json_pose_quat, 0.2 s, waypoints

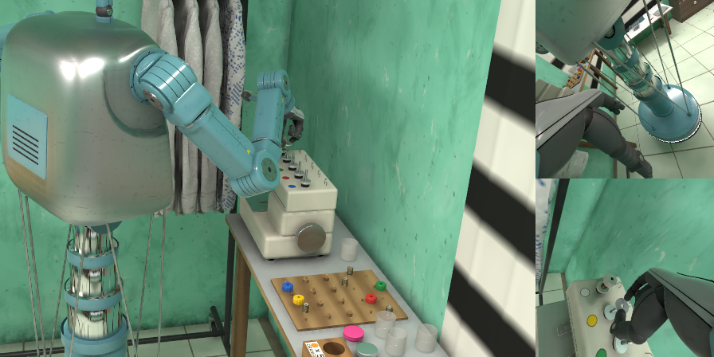R 524 -137 1007, 0 0 -100, 99 14 0, 11, tips 18 28 107, 18 65 108, 6 45 63. L 127 262 829, -1 9 -100, 8 99 9, 96, tips 15 12 123, 21 -106 124, 4 -106 125. Base. Camera -889 -1500 1752, 64 65 -40, 73 -68 6
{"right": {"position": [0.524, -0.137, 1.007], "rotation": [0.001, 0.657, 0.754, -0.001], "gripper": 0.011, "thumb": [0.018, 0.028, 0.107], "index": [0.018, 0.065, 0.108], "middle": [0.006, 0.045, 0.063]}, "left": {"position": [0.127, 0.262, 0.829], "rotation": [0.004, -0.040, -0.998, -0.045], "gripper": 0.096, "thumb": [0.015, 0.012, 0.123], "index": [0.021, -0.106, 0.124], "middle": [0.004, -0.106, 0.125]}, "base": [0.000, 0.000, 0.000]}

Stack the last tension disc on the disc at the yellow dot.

{"right": {"position": [0.524, -0.138, 1.006], "gripper": 0.000, "thumb": [0.018, 0.032, 0.104], "index": [0.019, 0.058, 0.105]}, "left": {"position": [0.128, 0.262, 0.828]}}
